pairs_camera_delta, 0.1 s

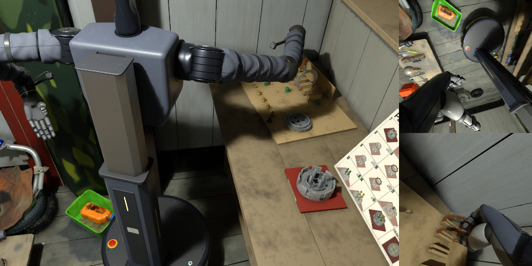R 441 -371 1660, 36 57 74, -17 -74 65, 8, tips 15 30 124, 15 63 125, 7 43 74, -10 40 66, -21 39 60. L -575 -33 1333, 59 61 -52, 9 -70 -71, 96, tips 15 12 123, 21 -106 124, 4 -106 125, -13 -107 122, -28 -104 102. Base. Camera 1798, -1 -73 -69

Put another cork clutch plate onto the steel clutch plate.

R: position x=+2 y=+2 z=+3 rotation rx=+0.1 ry=+0.1 rz=+0.0 grip=-1 thumb thumb_x=+0 thumb_y=+0 thumb_z=+0 index index_x=+0 index_y=+0 index_z=+0 middle middle_x=+0 middle_y=+0 middle_z=+0 ring ring_x=+0 ring_y=+0 ring_z=+0 little little_x=+0 little_y=+0 little_z=+0 | L: position x=+0 y=+0 z=+0 | base forward=+0 left=+0 turn_left=+0.0
